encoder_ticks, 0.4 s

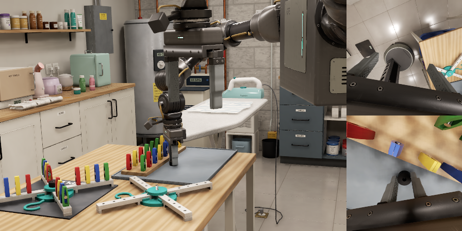R joints 82 59 -119 94 -54 -6 -70, 444 -467 25, 0 0 -100, 26 -97 0, 29. L joints 137 48 -120 136 -73 25 -150, 383 311 355, 0 0 -100, 60 -80 0, 110. Torso joints 838. Base. Camera 400 1124 469, 2 -98 -17, -100 -2 -3
2984,2715,689,3121,1430,1974,1249,29,3603,2592,681,3594,1220,2337,347,110,838,0,0,2048

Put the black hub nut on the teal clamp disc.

2997,2722,692,3133,1415,1976,1253,0,3603,2593,681,3594,1220,2337,347,110,838,0,0,2048
